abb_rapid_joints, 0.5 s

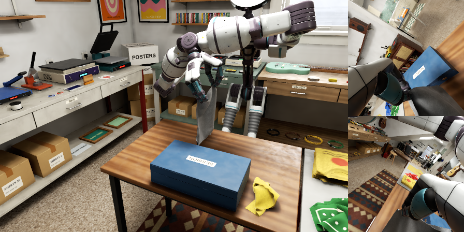R joints 62 33 -22 128 89 -95 -19, 508 -61 1094, 0 16 -99, 2 99 16, 0, tips 19 49 154, 26 63 155, 6 62 154. L joints 130 12 -107 96 67 -98 80, 733 -45 1091, -7 45 -89, -99 -13 1, 0, tips 21 -48 154, 30 -63 155, 6 -62 155. Torso joints 474. Base. Camera 1655 294 1456, -80 -42 -42, -45 89 -2
T_ROB_R: MoveAbsJ [61.9,32.6,-21.7,128.4,88.8,-95.3,-19.4], vmax, fine, tool0;
T_ROB_R: g_MoveTo 0.0;
T_ROB_R: Set_thumb [18.7,49.2,154.0];
T_ROB_R: Set_index [25.6,62.9,154.6];
T_ROB_R: Set_middle [5.9,62.2,153.7];
T_ROB_L: MoveAbsJ [129.9,11.7,-107.0,96.0,66.6,-98.4,80.2], vmax, fine, tool0;
T_ROB_L: g_MoveTo 0.0;
T_ROB_L: Set_thumb [21.0,-47.7,153.9];
T_ROB_L: Set_index [29.6,-63.0,155.0];
T_ROB_L: Set_middle [6.0,-61.6,154.7];
Set_torso [474.3];
Set_base [0.0,0.0,0.0];

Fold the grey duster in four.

T_ROB_R: MoveAbsJ [57.1,35.2,-20.7,129.9,88.1,-94.1,-22.5], vmax, fine, tool0;
T_ROB_R: g_MoveTo 0.1;
T_ROB_R: Set_thumb [24.2,76.8,143.3];
T_ROB_R: Set_index [28.4,45.1,147.6];
T_ROB_R: Set_middle [6.8,57.0,150.8];
T_ROB_L: MoveAbsJ [127.7,8.9,-107.6,95.2,65.9,-97.4,83.2], vmax, fine, tool0;
T_ROB_L: Set_thumb [23.9,-74.6,143.7];
T_ROB_L: Set_index [28.3,-44.9,147.8];
T_ROB_L: Set_middle [6.8,-54.1,150.7];
Set_torso [475.8];
Set_base [0.0,0.2,0.0];
